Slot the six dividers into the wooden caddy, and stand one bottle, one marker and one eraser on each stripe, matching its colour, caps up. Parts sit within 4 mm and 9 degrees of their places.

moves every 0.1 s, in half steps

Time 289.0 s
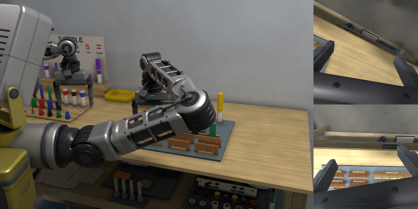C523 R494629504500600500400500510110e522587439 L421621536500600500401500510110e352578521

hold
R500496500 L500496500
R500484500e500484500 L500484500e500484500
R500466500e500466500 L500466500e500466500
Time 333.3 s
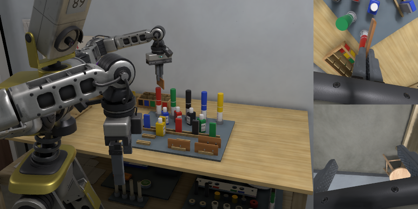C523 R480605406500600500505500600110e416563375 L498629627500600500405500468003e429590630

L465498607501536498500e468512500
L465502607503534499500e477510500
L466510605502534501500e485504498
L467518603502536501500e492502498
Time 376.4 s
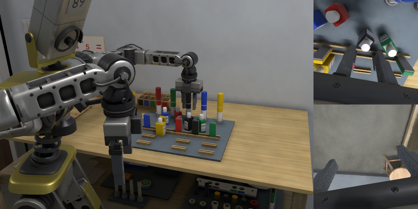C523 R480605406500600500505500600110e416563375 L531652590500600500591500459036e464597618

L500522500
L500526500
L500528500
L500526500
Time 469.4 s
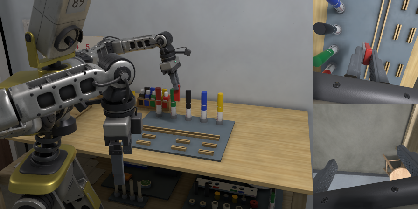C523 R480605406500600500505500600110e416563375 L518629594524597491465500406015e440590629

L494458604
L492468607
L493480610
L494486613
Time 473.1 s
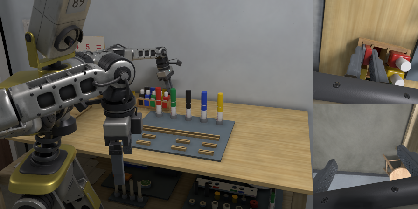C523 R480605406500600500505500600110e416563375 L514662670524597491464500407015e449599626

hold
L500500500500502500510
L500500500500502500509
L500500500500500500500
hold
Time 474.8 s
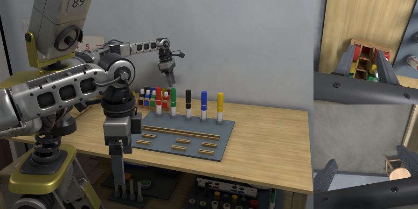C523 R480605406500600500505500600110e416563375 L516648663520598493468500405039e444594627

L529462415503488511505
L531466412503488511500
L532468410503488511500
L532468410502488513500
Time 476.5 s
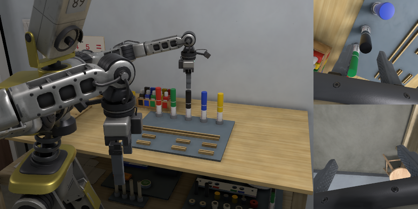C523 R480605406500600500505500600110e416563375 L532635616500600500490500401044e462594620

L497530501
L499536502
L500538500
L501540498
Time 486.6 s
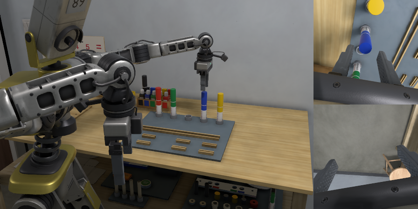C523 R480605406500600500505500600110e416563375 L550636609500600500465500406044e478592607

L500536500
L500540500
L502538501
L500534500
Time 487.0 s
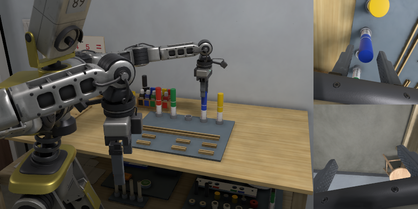C523 R480605406500600500505500600110e416563375 L550644609500600500465500406044e478595607

L500530500
L500522500
L500514500
L500508500
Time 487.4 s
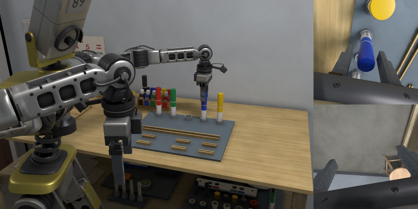C523 R480605406500600500505500600110e416563375 L550649609500600500465500406044e477597607

L500504500
hold
L501500498500500500473
hold
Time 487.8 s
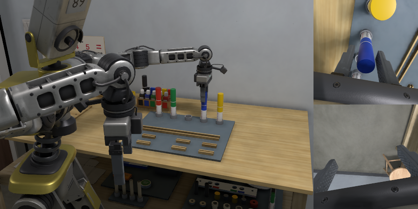C523 R480605406500600500505500600110e416563375 L550650609500600500465500406026e477598607

hold
hold
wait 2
L500486500
L499472502
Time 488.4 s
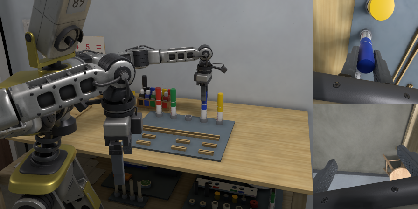C523 R480605406500600500505500600110e416563375 L550648609501600500465500406026e478597607

L495454504
L488442512
L469438533
L448442553
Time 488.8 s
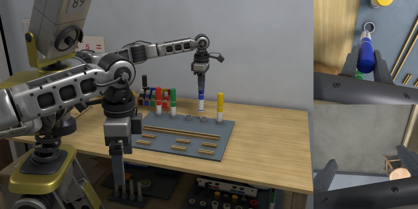C523 R480605406500600500505500600110e416563375 L545636614501600500465501406026e475593610

L434454565
L429466569
L427476573
L427480576
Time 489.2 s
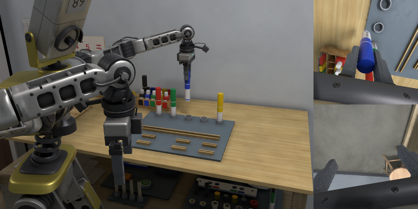C523 R480605406500600500505500600110e416563375 L530629629501600500465501406026e461591620

L426484575499502502500
L427486573
L426486575
L426486575
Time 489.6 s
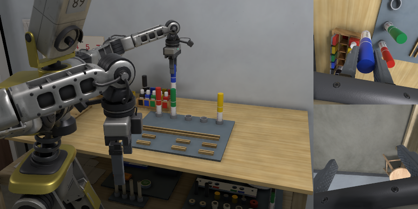C523 R480605406500600500505500600110e416563375 L514626646500600500464500407026e448590626

L426486575
L427486576
L426488577
L426496575
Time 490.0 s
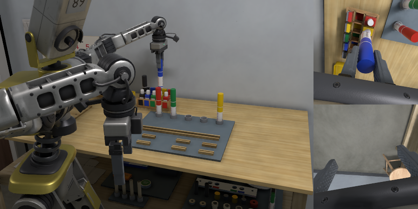C523 R480605406500600500505500600110e416563375 L498623662500600499464500407026e438588629

L429510569503502499500
L437524563
L459542541500500500500
L483554518
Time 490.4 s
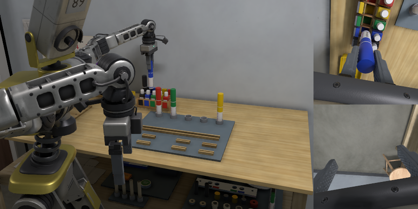C523 R480605406500600500505500600110e416563375 L487628672501600500463500407026e430588630

L497546505
L500528500
L500512500
hold
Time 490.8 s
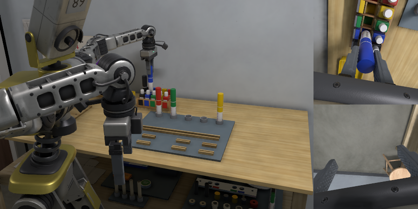C523 R480605406500600500505500600110e416563375 L487635673500600500463500407026e429588630

L500500500
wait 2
L500504500
L501508498
L501510498
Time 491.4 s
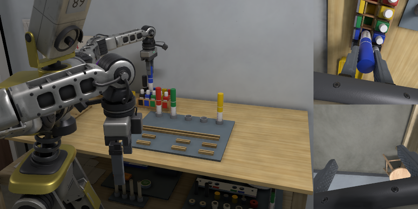C523 R480605406500600500505500600110e416563375 L487636673501600500463500407026e429588630

L500510500
L500512500
L500512500
L500516500
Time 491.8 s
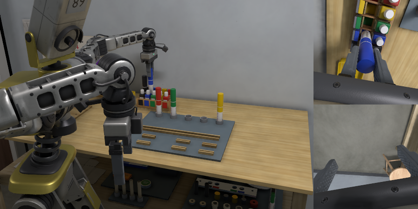C523 R480605406500600500505500600110e416563375 L487639673500600500463500407026e429588630

L498522499
L500528500502500501500
L500530500
L500528500
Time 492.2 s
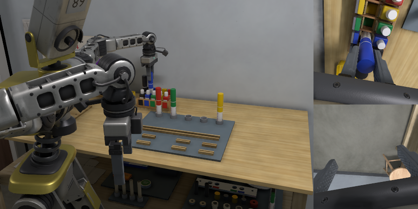C523 R480605406500600500505500600110e416563375 L487645673500600501464501407026e428589630

L500524500
L500518500
L500512500
hold
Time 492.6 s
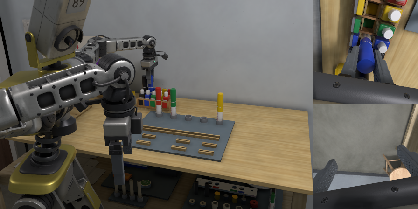C523 R480605406500600500505500600110e416563375 L487649673500600501464501407026e429589630

hold
L500500500
hold
L500500500500500500510
L500500500500500500508
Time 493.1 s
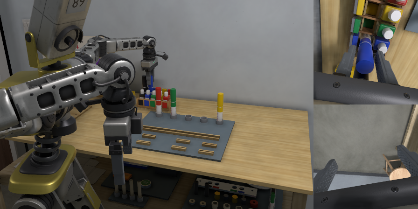C523 R480605406500600500505500600110e416563375 L487649673500600501463501407036e429589630

hold
hold
hold
hold
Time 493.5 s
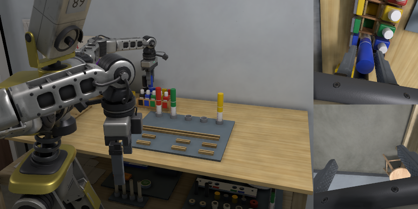C523 R480605406500600500505500600110e416563375 L487649673500600501463501407034e429589630

hold
hold
hold
hold
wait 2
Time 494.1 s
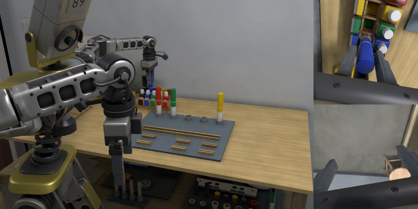C523 R480605406500600500505500600110e416563375 L487649673500600501463501407034e429589630

L500488500
L500472500
L500458500
L501448498
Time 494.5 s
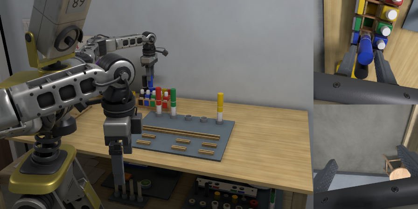C523 R480605406500600500505500600110e416563375 L487642673500600501463501407034e428588630

L508446486
L518448469500500500505
L532462442
L544476422499500502505
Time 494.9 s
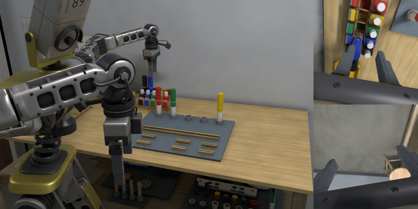C523 R480605406500600500505500600110e416563375 L492633664500600501463501407044e428588630

L550486408
L553494406498498499500
L551498407
L551498407
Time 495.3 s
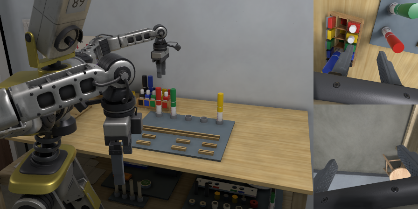C523 R480605406500600500505500600110e416563375 L503631644500600501464501407044e432589630

L551498407
L550500411e545504494
Re500498500 L543506423e540500491
L533512440
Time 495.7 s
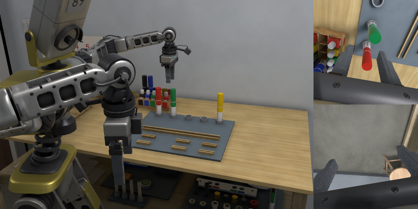C523 R480605406500600500505500600110e416563375 L513632626500600501464501407044e440589628

L521514461500498500500
L511516481
L504510493
L500504500
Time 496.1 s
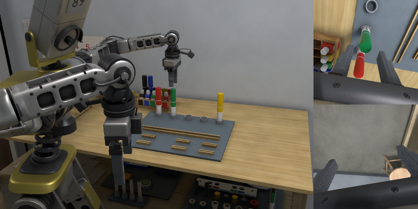C523 R480605406500600500505500600110e416563375 L515634622500600501465501406044e444590628

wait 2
L500500500
hold
L500504500
L499514502
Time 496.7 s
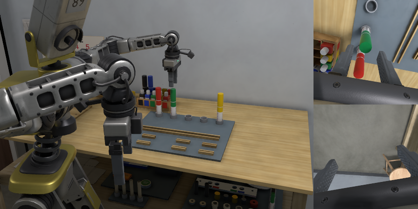C523 R480605406500600500505500600110e416563375 L515635622500600501465501406044e443590628

L499524502
L500532500
L500538500
L500540500
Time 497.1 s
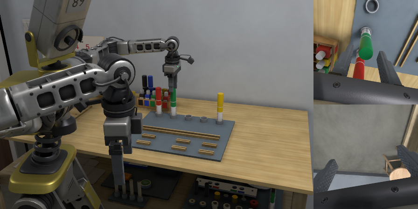C523 R480605406500600500505500600110e416563375 L515641622500600501465501406044e443591628

L500538500
L500532500
L500526500
L500518500
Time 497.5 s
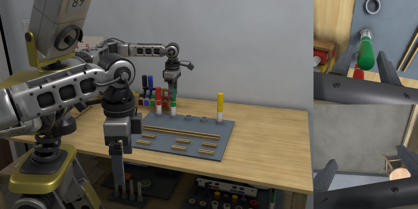C523 R480605406500600500505500600110e416563375 L515648622500600501465500406044e443592628

L500510500
L500506500
hold
hold
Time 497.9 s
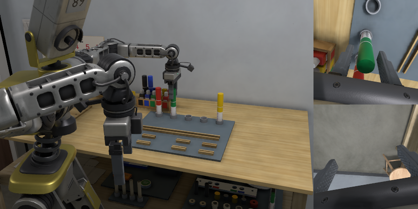C523 R480605406500600500505500600110e416563375 L515650622500600501465501406044e443592628

L500500500497500501473
hold
L500500500500500500500
hold
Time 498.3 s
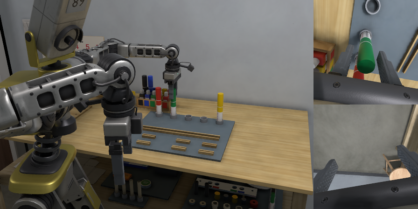C523 R480605406500600500505500600110e416563375 L515650622500600500465500406043e443592628

hold
hold
hold
hold
L500486500
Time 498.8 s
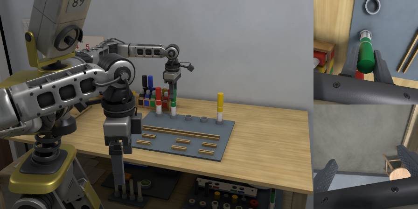C523 R480605406500600500505500600110e416563375 L515650622500600500465500406026e443592628

L500472500
L499452502
L498436508
L489424526
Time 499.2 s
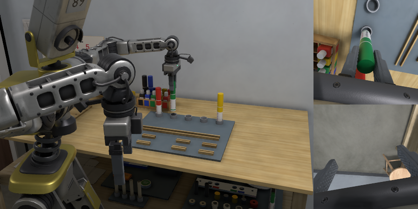C523 R480605406500600500505500600110e416563375 L514638624500600500465500406026e442591628

L480420546500502500500
L472432567
L465450582
L461468593
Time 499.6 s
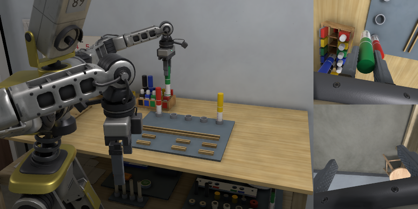C523 R480605406500600500505500600110e416563375 L509626637500600500464500407026e439589629

L459478597
L458488598
L458496598500502500500
L461512593
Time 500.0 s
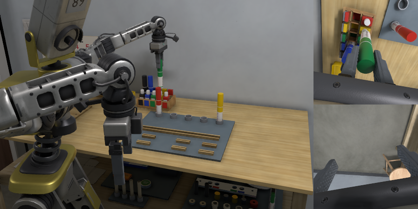C523 R480605406500600500505500600110e416563375 L499623660500600499464499407026e437588629

L465526582
L479544555
L492556525
L498548508502500501500
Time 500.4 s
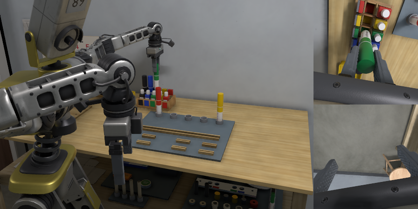C523 R480605406500600500505500600110e416563375 L495633670500600499463499407026e437589629

L499530502
hold
hold
L501500498
hold
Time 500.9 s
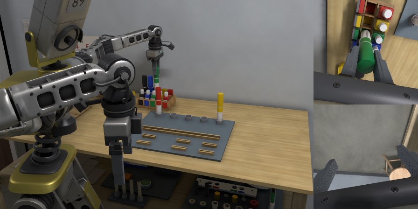C523 R480605406500600500505500600110e416563375 L495636670500600499463499407026e436589629

hold
L500504500
L500508500
L500510500502500501500
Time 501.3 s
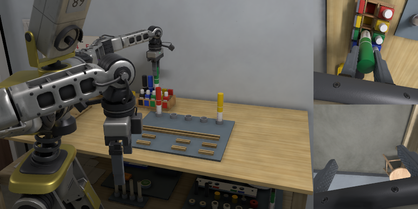C523 R480605406500600500505500600110e416563375 L495637670500600500464499407026e436589629

L501510498
L500512500
L500514500
L500516500
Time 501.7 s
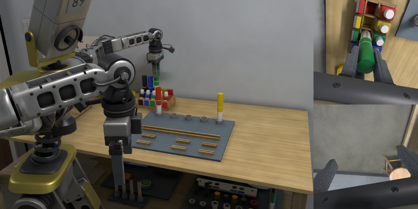C523 R480605406500600500505500600110e416563375 L495640670499600500464500407026e435589629

L500520500
L500526500
L500530500
L500530500
